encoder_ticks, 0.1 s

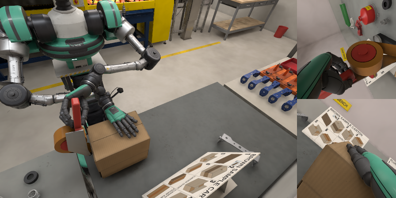R joints 54 19 -93 100 -13 -69 89, 471 86 130, 45 12 -88, 86 20 47, 30, tips 55 104 74, 27 144 97, 5 154 102, -18 145 97, -40 122 85. L joints 57 29 -70 115 13 -43 -26, 499 -98 333, 94 -11 -33, 11 99 -2, 16, tips 15 -36 124, 20 -69 125, 4 -67 124, -12 -64 121, -28 -67 110. Torso joints 410. Base. Camera 895 -70 796, -60 39 -70, 49 87 7
2661,2268,995,3186,1905,1261,3063,30,55,104,74,27,144,97,5,154,102,-18,145,97,-40,122,85,2697,2379,1246,3359,2201,1563,1753,16,15,-36,124,20,-69,125,4,-67,124,-12,-64,121,-28,-67,110,410,0,0,2048

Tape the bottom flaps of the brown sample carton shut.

2656,2261,987,3167,1909,1262,3059,29,57,103,75,26,143,98,4,151,105,-18,144,99,-39,121,86,2697,2380,1248,3356,2203,1569,1754,1,19,-62,113,20,-55,121,4,-58,121,-12,-59,119,-28,-67,110,409,0,0,2048
